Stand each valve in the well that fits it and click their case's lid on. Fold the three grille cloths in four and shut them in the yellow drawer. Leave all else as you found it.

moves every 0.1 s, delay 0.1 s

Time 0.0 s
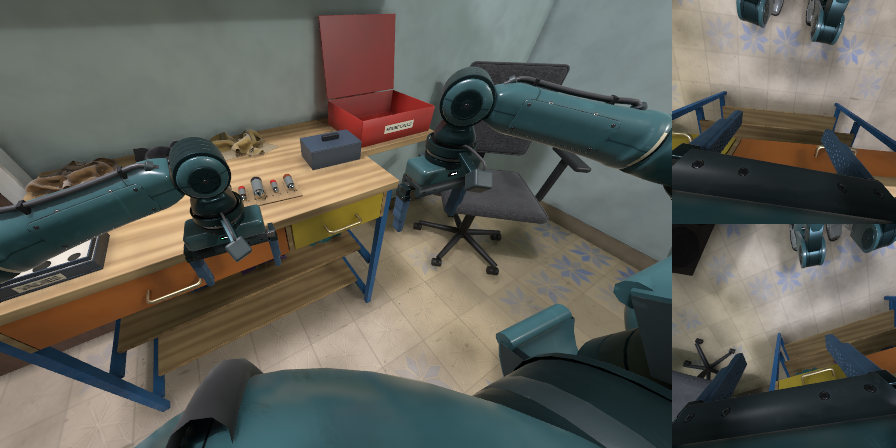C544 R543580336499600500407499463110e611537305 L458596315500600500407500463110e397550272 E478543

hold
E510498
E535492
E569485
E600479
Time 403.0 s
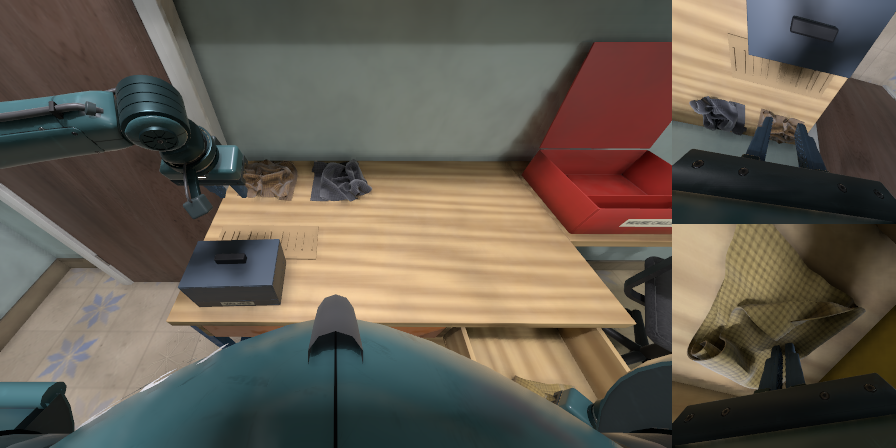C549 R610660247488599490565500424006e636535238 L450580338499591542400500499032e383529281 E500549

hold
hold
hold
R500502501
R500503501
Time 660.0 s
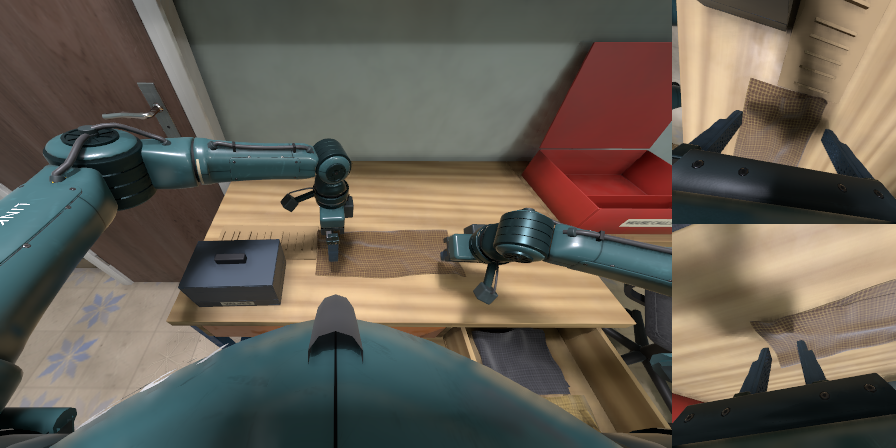C549 R568615326502591541400500503041e629554263 L498612336500600501490499599105e429543309 E500549

R475489505491497500503 L487470497502485500497e485480498
R472493506491498500500e482505532 L486470497501484500500
R471496507492499500503e479504533 L486470497501483499500
R471497507492500500500 L484472497502483499500
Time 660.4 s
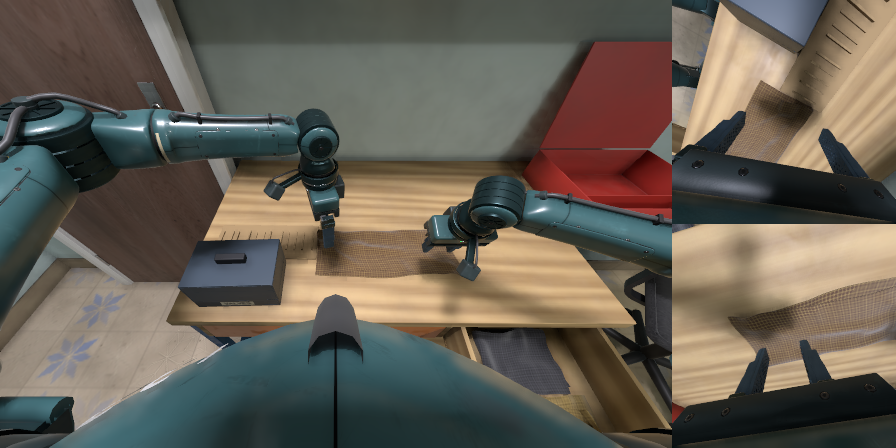C549 R556611329500596528400500500047e621556276 L492598335501600504466497594102e421534307 E500549

R471498506492500500503 L481476497502483500494
R471499506493500500500 L478480498501482499500
R471499506494500500500 L475484499501482499496
R470500505494500500500 L472487500501482499500
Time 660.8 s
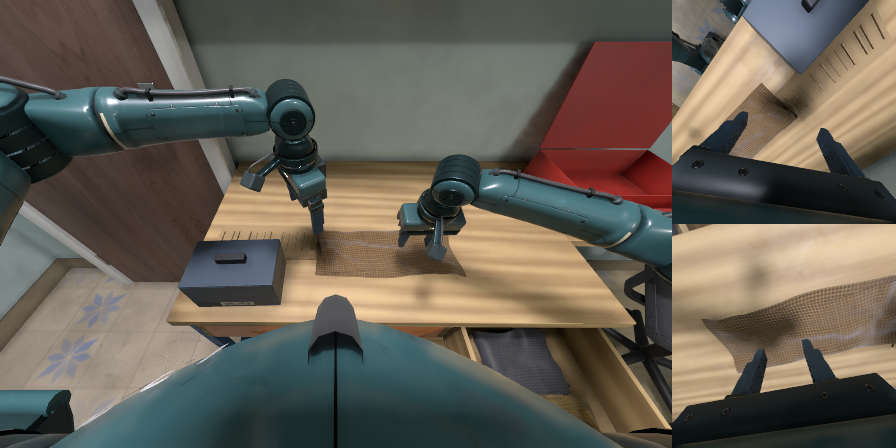C549 R543611331500598518400500500050e610559288 L483589334501600507442495582092e412530304 E500549

R470501504494500500500 L471488500501482499497
R470502504495500500500 L470489500501481499500
R470502504495500500503 L470490500501481499496
R470503504495500500500 L471491500501482499500
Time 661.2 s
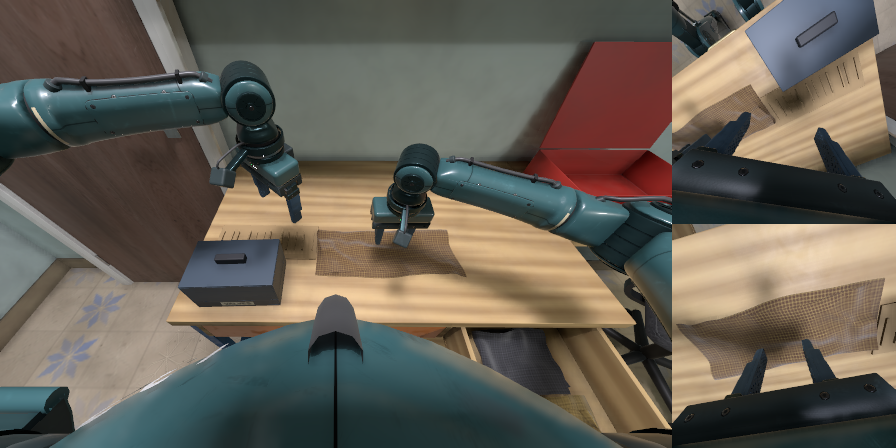C549 R530611333500600509400500500053e598561297 L470584334500600509422495562085e401529297 E500549

R470503504496500500500 L471492501501482498497e479495484
R470504503496500500500 L471495503501481498500
R470505503496500500500 L472498504501481499497
R471508503497499500500 L473501505500482499500
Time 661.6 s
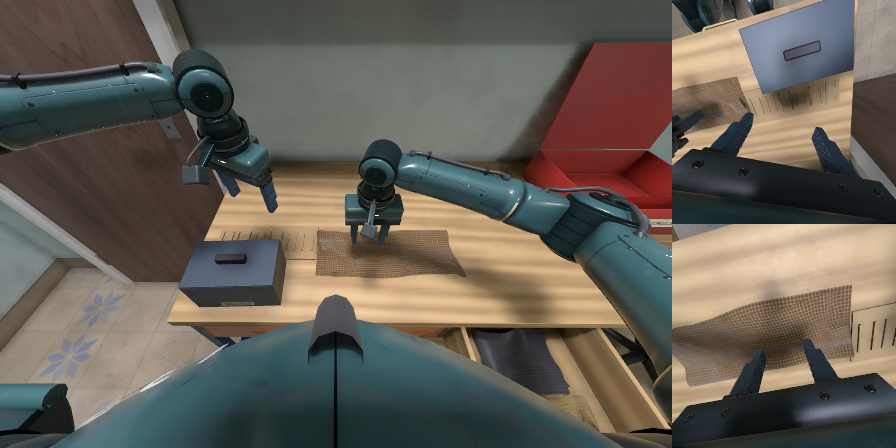C549 R517613335500600502400500500053e585563302 L457582335500599510407496538079e393528291 E500549

R473510502e475502508 L474503506500482498497
R475513502499500500500 L475503506500482498500
R476514502 L476503506500483498500
R480513501 L480503505500485499500
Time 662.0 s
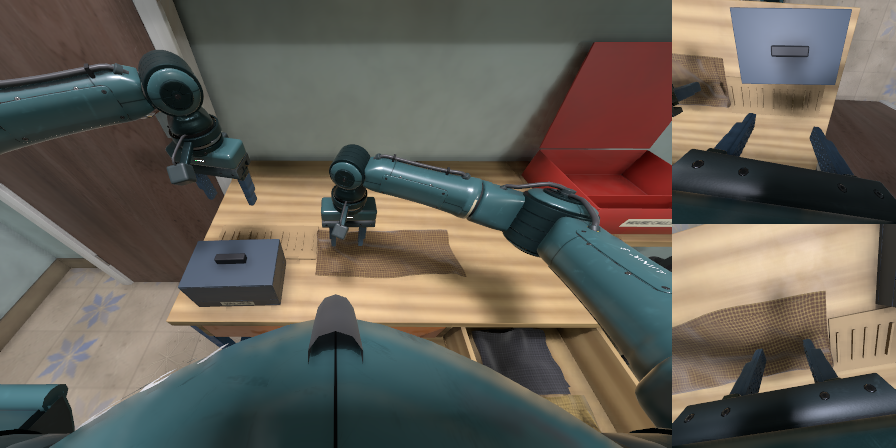C549 R506618336501600500400501499053e574565305 L446583337500599510401499512076e387529285 E500549

R485510501 L484502504500489499500
R490506501 L490501503500493500500
R495503501 L495500502500496500497
hold
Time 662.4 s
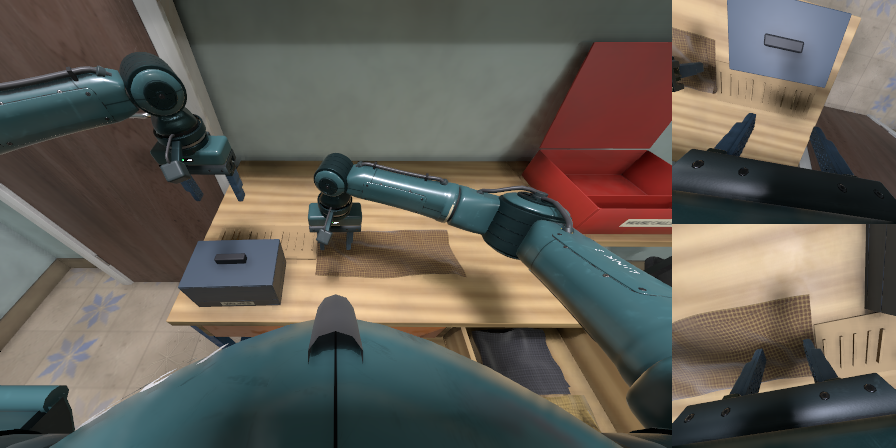C549 R501621336500600500400500499053e569566305 L442584339500599510400500499073e385530283 E500549

R500500500
hold
R500500500
L500500500
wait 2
R499503499
R499506499
